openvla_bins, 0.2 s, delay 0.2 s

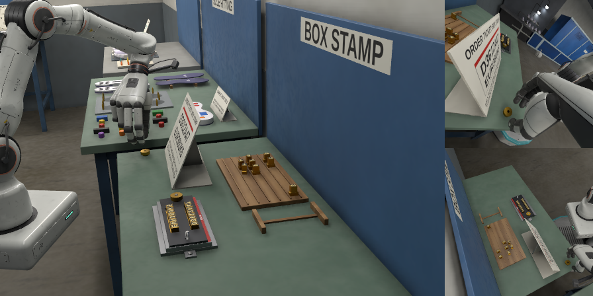R -254 -38 1551, 4 94 33, -19 33 -93, 40, tips 21 36 176, 34 97 178, 9 97 178, -14 57 94, -30 56 84. Base. Camera 563, -4 -94 -35

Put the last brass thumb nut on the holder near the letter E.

132 140 130 128 128 128 60 128 128 128 128 127 128 128 127 128 128 128 128 128 128 128 128 128 128
